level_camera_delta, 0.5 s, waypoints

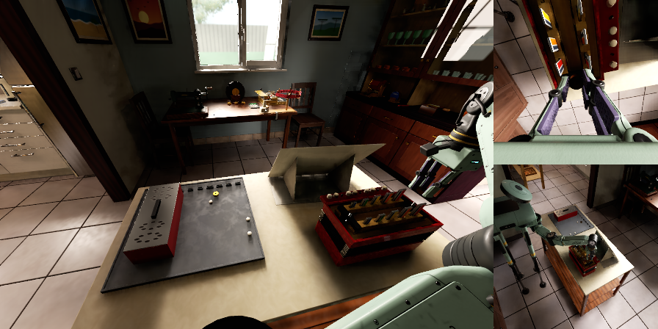R 521 333 352, -2 100 0, 4 0 100, 22. Base. Camera 571, 0 58 82, 100 0 0

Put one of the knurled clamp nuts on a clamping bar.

R512538502500499498494 B500500500
